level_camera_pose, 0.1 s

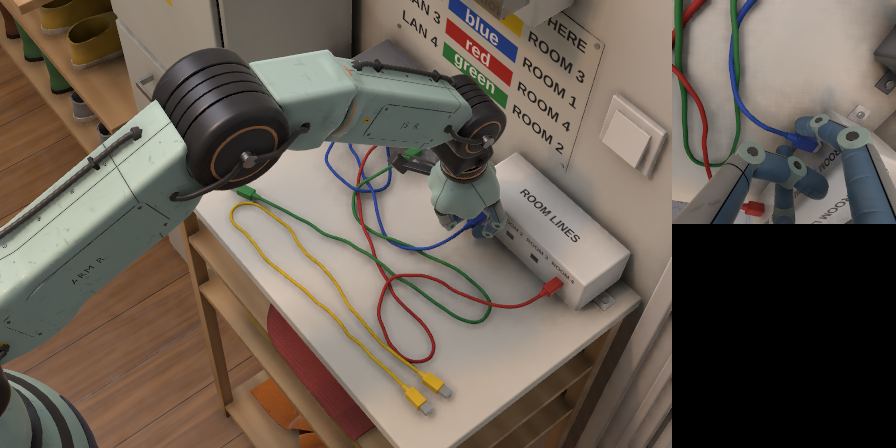R 175 1108 781, 10 99 8, 79 -13 60, 31, tips 0 28 102, 18 10 146, -18 11 146. Base. Camera 1149, 0 82 58, 100 0 0
R544777445510599508579487560031t500500500i500500500m500500500 B500500500

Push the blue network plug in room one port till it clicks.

R544777445510599508579487560020t500500499i493496501m507496501
